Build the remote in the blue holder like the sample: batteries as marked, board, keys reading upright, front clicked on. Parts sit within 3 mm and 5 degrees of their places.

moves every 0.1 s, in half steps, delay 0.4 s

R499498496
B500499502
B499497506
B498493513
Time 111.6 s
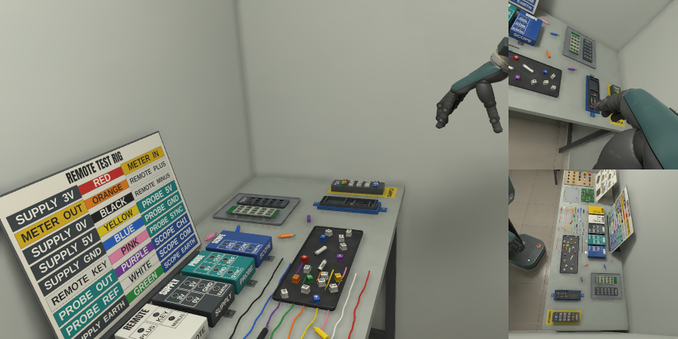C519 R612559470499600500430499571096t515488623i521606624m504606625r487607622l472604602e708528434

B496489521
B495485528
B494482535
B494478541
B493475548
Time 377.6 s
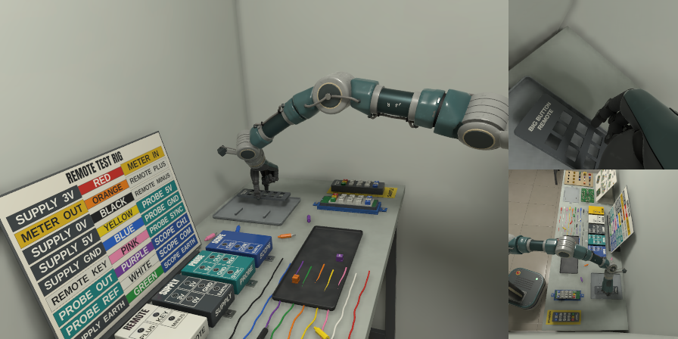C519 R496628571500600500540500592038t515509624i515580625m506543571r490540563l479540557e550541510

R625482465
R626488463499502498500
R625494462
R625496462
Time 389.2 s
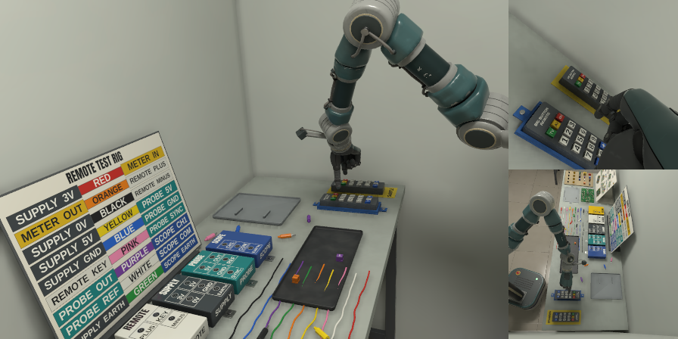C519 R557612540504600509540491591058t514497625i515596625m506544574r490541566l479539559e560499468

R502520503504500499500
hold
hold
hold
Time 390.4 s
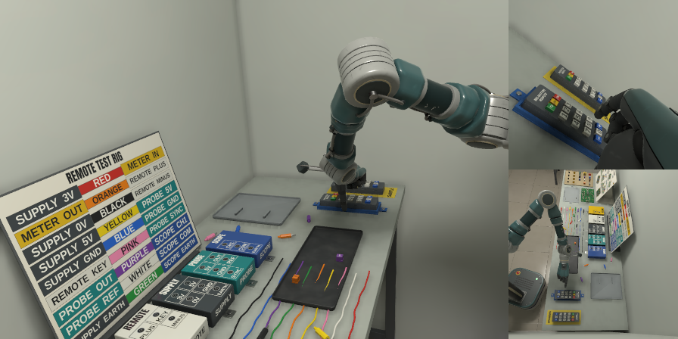C519 R558621529514594531538466586058t514497625i515596625m506544574r490541566l479539559e551523438

R503482500t500494499i500507499
R504462499t501491498i501510498
R512444486e534440503
R517438473i500503499e546434492
R522444465
R520456466
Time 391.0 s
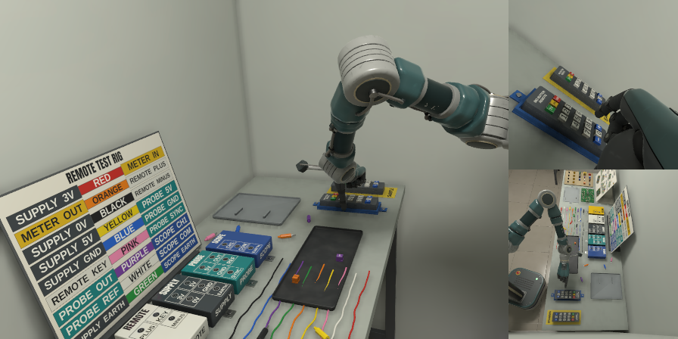C519 R558619529514594531538466586064t514494624i515601625m506544574r490541566l479539559e551522438

R514478478
hold
R503500500
hold
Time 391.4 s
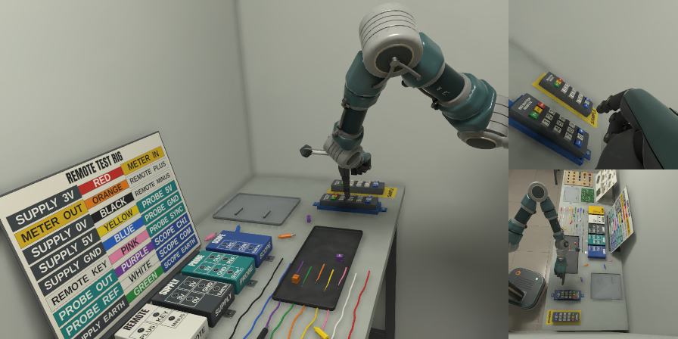C519 R561608524513594531538466586072t515488623i515606624m506544574r490541566l479539559e560510436

R503498500
hold
hold
hold
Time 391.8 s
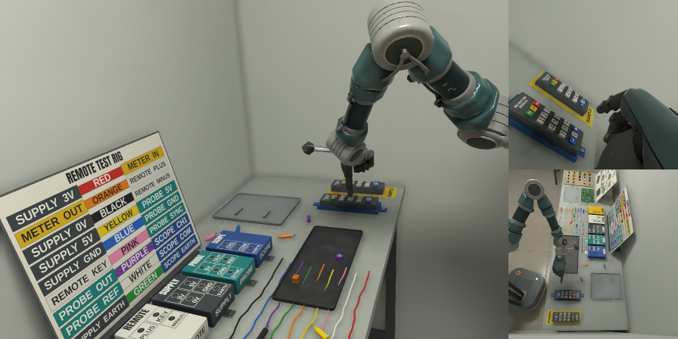C519 R562606522514594531538466586072t515488623i515606624m506544574r490541566l479539559e563507434

hold
hold
hold
hold
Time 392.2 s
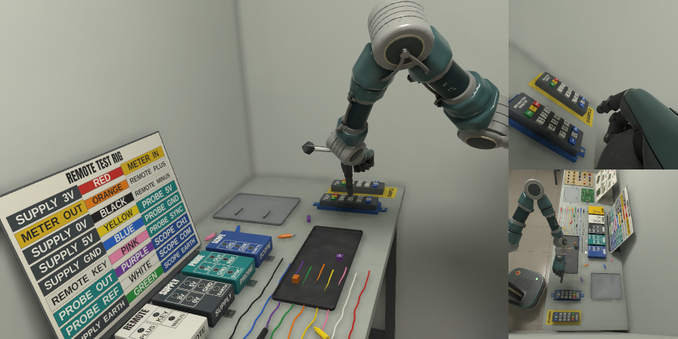C519 R562606522514594532538466586072t515488623i515606624m506544574r490541566l479539559e563507434

hold
hold
hold
hold
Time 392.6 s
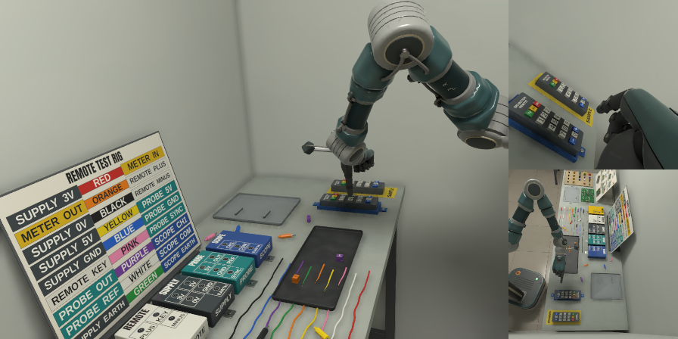C519 R562606522514594531538466586072t515488623i515606624m506544574r490541566l479539559e563507434

done
